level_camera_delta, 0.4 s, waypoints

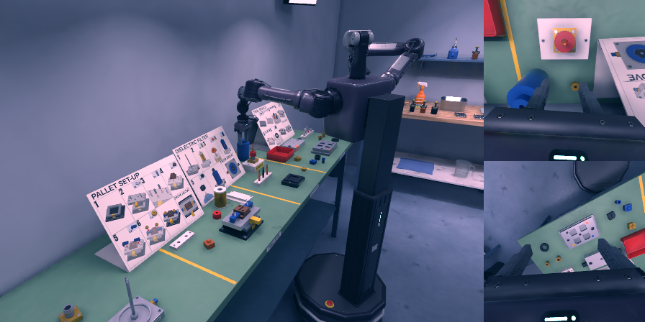R 672 387 1917, 0 100 0, -80 0 -59, 110. L -2 612 1723, 0 100 0, -59 0 -80, 48. Base. Camera 766, -1 39 92, 100 2 0

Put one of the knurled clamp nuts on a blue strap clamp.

R500500500500500500500 L430602510501497500500 B500500500
